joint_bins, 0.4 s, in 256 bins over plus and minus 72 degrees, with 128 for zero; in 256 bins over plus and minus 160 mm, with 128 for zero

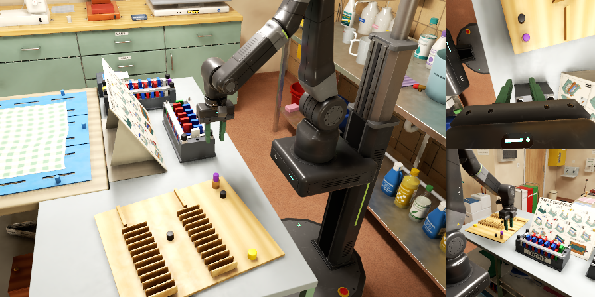R joints -6 21 108 0 50 -84, 424 -30 975, 1 0 -100, 100 1 1, 36. Torso joints 467. Base. Camera 730 931 1630, -27 -78 -57, -95 31 3

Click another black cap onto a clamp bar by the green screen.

101 140 127 128 117 158 83 128 128 128 128
